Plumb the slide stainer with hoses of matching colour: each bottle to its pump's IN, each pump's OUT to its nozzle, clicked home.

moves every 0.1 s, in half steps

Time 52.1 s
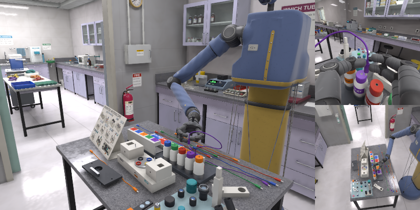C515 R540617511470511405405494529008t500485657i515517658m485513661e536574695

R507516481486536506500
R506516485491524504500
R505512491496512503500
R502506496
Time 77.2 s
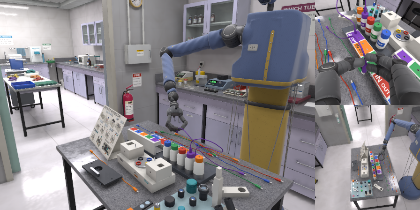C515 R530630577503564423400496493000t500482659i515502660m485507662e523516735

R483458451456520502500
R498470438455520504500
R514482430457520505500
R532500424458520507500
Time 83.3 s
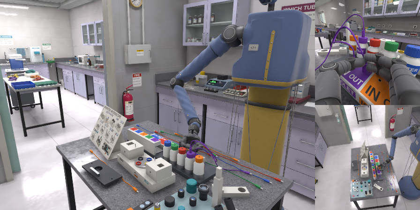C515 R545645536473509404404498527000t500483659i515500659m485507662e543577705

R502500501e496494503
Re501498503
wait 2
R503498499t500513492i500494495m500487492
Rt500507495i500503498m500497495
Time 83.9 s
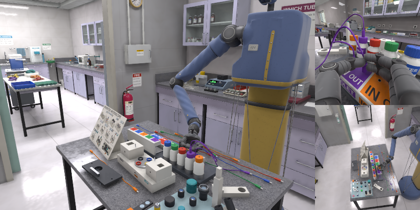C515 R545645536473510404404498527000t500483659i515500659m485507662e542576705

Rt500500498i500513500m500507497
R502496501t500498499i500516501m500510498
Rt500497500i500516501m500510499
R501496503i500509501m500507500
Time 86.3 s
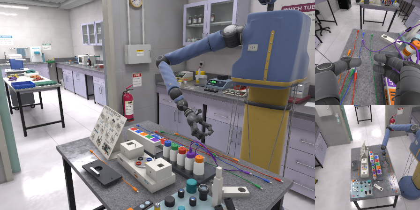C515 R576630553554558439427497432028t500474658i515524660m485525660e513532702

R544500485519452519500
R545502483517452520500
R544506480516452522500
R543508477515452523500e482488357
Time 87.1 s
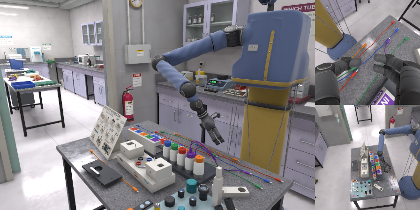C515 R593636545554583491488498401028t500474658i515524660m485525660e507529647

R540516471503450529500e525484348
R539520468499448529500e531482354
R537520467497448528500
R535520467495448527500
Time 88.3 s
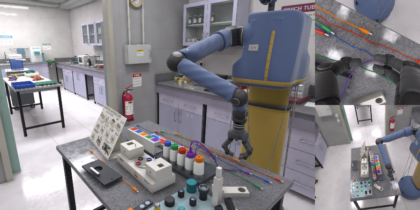C515 R611651525502600503590499456028t500474658i515524660m485525660e531521581

R520514470491436504500e524484463
R518512469497434501500e523484465
R517508473500434500500e521484468
R517504475500436500500e521480468
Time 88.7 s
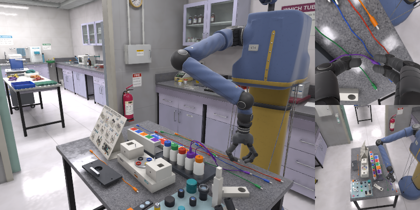C515 R614654518500600500600500503028t500474658i515524660m485525660e537518572

R516502481499436502500e520478470
R516500486499436502500e518480473
R512500490500440500500e514476478
R510504494500448500500
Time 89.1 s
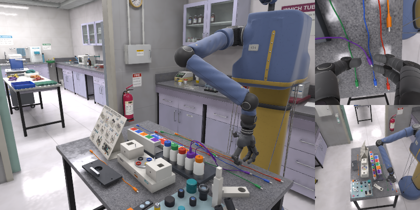C515 R617655515500600500587500549028t500474658i515524660m485525660e541512566

R506508497500470500500
R505508498
R504504500
hold
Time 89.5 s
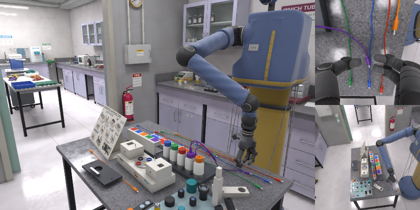C515 R617656514500600500580500560028t500474658i515524660m485525660e543512564

hold
R504508497498496499500
R505518496498492499500
R505526496500490500500
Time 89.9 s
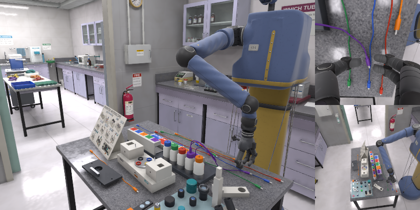C515 R618659514500600500578500562028t500474658i515524660m485525660e543514564

R506530497500490500500
R505532498500494500500
R502530501
R500526500
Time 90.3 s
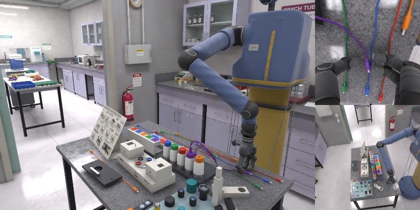C515 R618666513500600500575500566028t500474658i515524660m485525660e545518564

R502518501
R503508499
Rm500500501
Rt500500501i500501501
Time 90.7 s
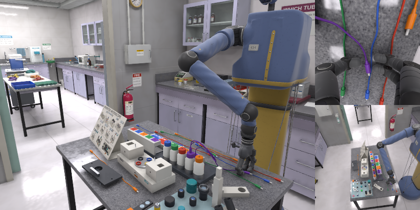C515 R618668513500600500575500566028t500474658i515524659m485524659e546520564

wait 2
Rt500500501
Rt500504501i500497501m500496501
Ri500496501
Rt500504500m500495500
Rt500503500i500495500m500495500
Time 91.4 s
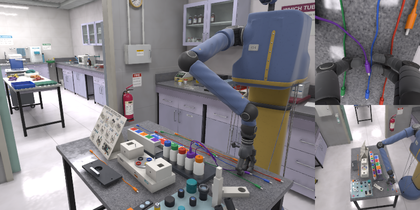C515 R618668513500600500575500566022t500477658i515521660m485521660e546520564

Rt500503500i500495500m500495500
Rm500495500
R502502501t500503500i500496500m500495500
Rt500503501i500496501m500495501
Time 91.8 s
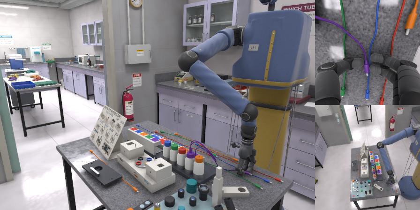C515 R618668513500600500575500566014t500480658i515517659m485516660e546520564

Rt500503501i500496501
Rt500499501i500496501m500495501
Ri500495500m500495500
Ri500495500m500494500
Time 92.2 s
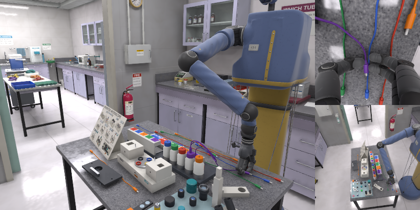C515 R618668513501600500575500566010t500481659i515512660m485513661e545520564

Ri500495500m500494500
Ri500495500
Ri500495500m500499499
Ri500495500
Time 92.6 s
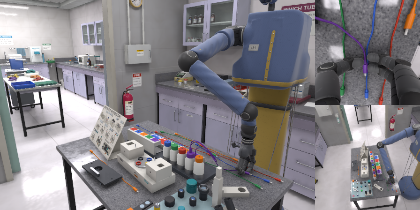C515 R618668513501600500575499566008t500480659i515508660m485511661e545520564

Rt500503499i500499499m500498499
Rt500505498i500498498m500495498
Rt500508497i500496497m500493497
Rt500508497i500495497m500492497
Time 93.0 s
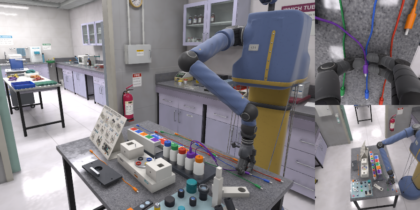C515 R618668513501600500575500566005t500482658i515506659m485512660e545520564

hold
R500498500
R500494500
R501486498t500506498m500491497
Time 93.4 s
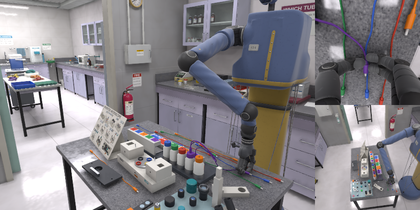C515 R618668513501600500575500566003t500484657i515505659m485512661e545520564

R503480499t500505498i500496498m500492496
R502476501t500503499i500498499m500494497e498480495
R502476501m500494497
R503478499i500498499
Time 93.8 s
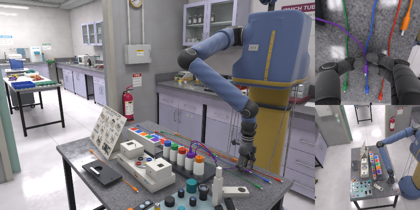C515 R618663513500600500575500566003t500483658i515506659m485511662e545516563

R503484499t500503499
hold
R502496501
hold
hold
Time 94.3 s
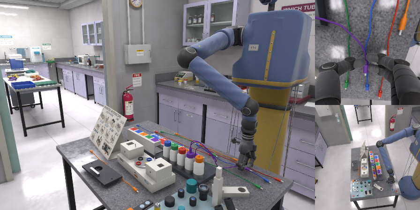C515 R618661513501600500575500566003t500483658i515506660m485512662e544515563

R502486501502502501500
R497472501501508503500
R487456502506524505500
R478444504512538508500
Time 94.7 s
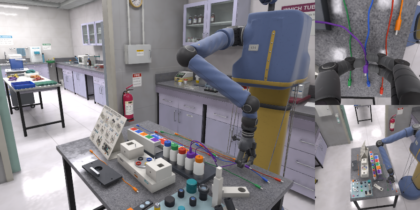C515 R616656514499600502581500559003t500483658i515506660m485512662e543512563

R468430501518548509500i500497499
R456422502522552509500t500504498m500493496e497458492
R449420503523554508500t500505498i500496498m500492496e494450495
R443420502523552508500t500506498e497420489
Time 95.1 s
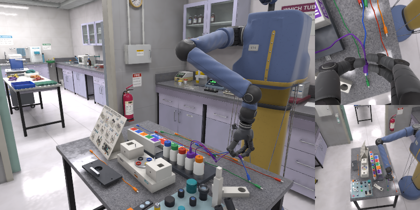C515 R607640515496599516597499525003t500483658i515505660m485511662e541503563

R440422503525550504500t500507497i500495497m500491495e502404483
R436420501526550502500e497412496
R433422503525550499500t500507497i500495497m500490495e490422506
R431422503525550499500i500495497
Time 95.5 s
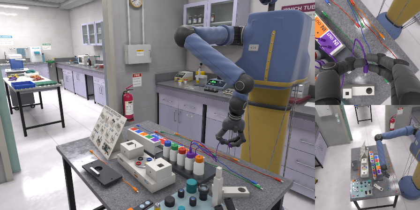C515 R593623516504594533599500488002t500484658i515504660m485511662e539483563

R428428503524548497500e485450517
R426428504523548494500e483448520
R426430504522548491500e481452524
R427434505522548489500e480462526
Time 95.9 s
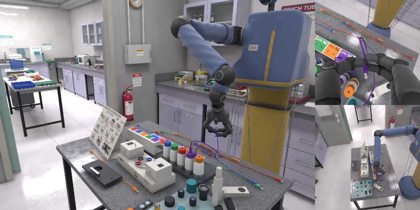C515 R578608517523587543588500453002t500484658i515504660m485511662e534472569

R427434505520548488500e474478532
R427440507519548485500e474482534
R426446511517546484500e477488531
R426446511515546483500e472498537
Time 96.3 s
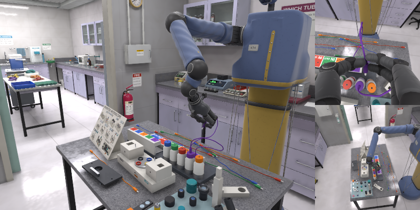C515 R562595518547578541566500425002t500484658i515504660m485511662e528467578

R430452513514546482500e473496538
R431456516514548482500e470504545
R433458517512546481500m500491495e460518556
R434464518508546480500m500490495e453528568
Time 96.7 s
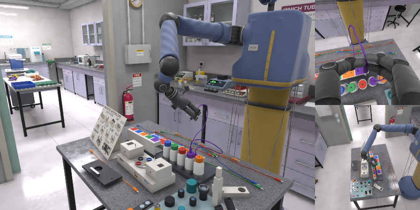C515 R546585521569567527536501407002t500484658i515504660m485511662e519467591

R436472519507546479500e452532579
R440476521504546479500e450546596
R443478522502546479500i500495497
R445482523499546479500
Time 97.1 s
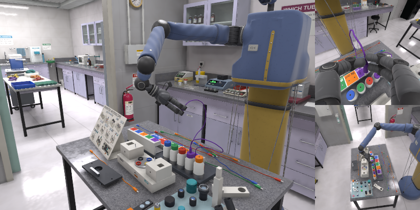C515 R533579524584554503502502400002t500484658i515504660m485511662e507476614

R449490525499546479500
R453492525497544480500
R458498525496542482500
R460502524495540484500
